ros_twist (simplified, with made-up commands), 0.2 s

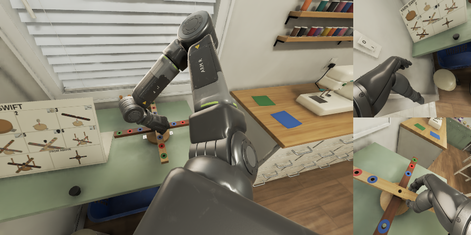R 306 -404 915, 24 -14 -96, -75 -65 -9, 24, tips 15 28 124, 23 67 125, 7 67 125, -10 43 56, -22 42 51. L 401 297 1041, -1 0 -100, -91 42 0, 96, tips 15 12 123, 21 -106 124, 4 -106 125, -13 -107 122, -28 -104 102. Base. Head -62 43. Camera 49 -73 1388, 31 -65 -69, -89 -46 4

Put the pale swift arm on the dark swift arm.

right_twist: {linear: {x: 0.000, y: 0.001, z: -0.023}, angular: {x: 0.00, y: 0.00, z: 0.00}}
right_gripper: {position: 0.009}
right_thumb: {thumb_x: 0.000, thumb_y: 0.000, thumb_z: 0.000}
right_index: {index_x: 0.000, index_y: 0.000, index_z: 0.000}
right_middle: {middle_x: 0.000, middle_y: 0.000, middle_z: 0.000}
right_ring: {ring_x: 0.000, ring_y: 0.000, ring_z: 0.000}
right_little: {little_x: 0.000, little_y: 0.000, little_z: 0.000}
left_twist: {linear: {x: 0.000, y: 0.000, z: 0.000}, angular: {x: 0.00, y: 0.00, z: 0.00}}
left_gripper: {position: 0.096}
left_thumb: {thumb_x: 0.000, thumb_y: 0.000, thumb_z: 0.000}
left_index: {index_x: 0.000, index_y: 0.000, index_z: 0.000}
left_middle: {middle_x: 0.000, middle_y: 0.000, middle_z: 0.000}
left_ring: {ring_x: 0.000, ring_y: 0.000, ring_z: 0.000}
left_little: {little_x: 0.000, little_y: 0.000, little_z: 0.000}
cmd_vel: {linear: {x: 0.000, y: 0.000}, angular: {z: 0.00}}
head: {pan: 0.00, tilt: 0.00}
